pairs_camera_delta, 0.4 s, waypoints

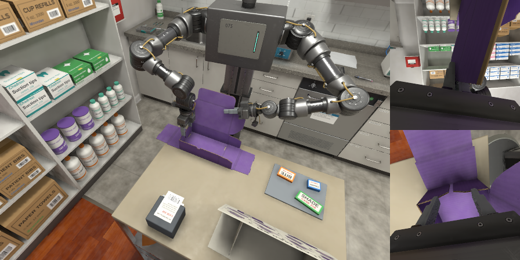R -45 -5 1129, -1 68 73, 45 -65 61, 67. L 161 -97 1059, -89 -2 46, -41 46 -79, 3. Base. Camera 895, 1 -69 -72

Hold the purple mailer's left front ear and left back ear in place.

R: position x=-1 y=+7 z=+9 rotation rx=+0.1 ry=+0.0 rz=-0.4 grip=+3 | L: position x=+34 y=-6 z=+3 rotation rx=-10.4 ry=-3.1 rz=+3.4 grip=+32 | base forward=+0 left=+0 turn_left=+0.0
